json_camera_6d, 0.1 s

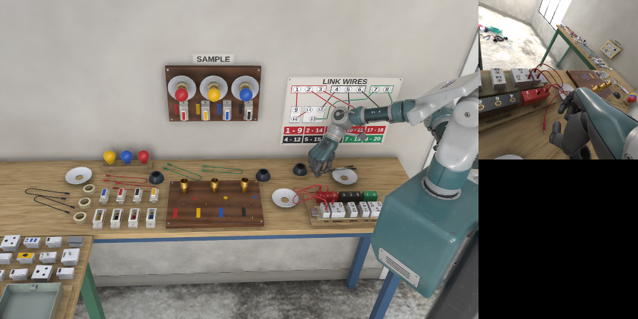R 304 58 1548, -2 85 53, -74 35 -58, 7, tips 18 31 106, 18 63 108, 7 43 74, -10 40 66, -22 39 60. Base. Camera 1916, 3 -78 -63
{"arm": {"position": [0.304, 0.058, 1.548], "rotation": [0.675, 0.406, -0.616, -0.737, 0.348, -0.579], "gripper": 0.007, "thumb": [0.018, 0.031, 0.106], "index": [0.018, 0.063, 0.108], "middle": [0.007, 0.043, 0.074], "ring": [-0.010, 0.040, 0.066], "little": [-0.022, 0.039, 0.060]}, "base": [0.000, 0.000, 0.000]}

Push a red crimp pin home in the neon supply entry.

{"arm": {"position": [0.302, 0.060, 1.545], "rotation": [0.834, 0.336, -0.438, -0.550, 0.449, -0.704], "gripper": 0.007, "thumb": [0.018, 0.031, 0.106], "index": [0.018, 0.063, 0.107], "middle": [0.006, 0.043, 0.074], "ring": [-0.010, 0.040, 0.066], "little": [-0.021, 0.039, 0.060]}, "base": [0.000, 0.000, 0.000]}
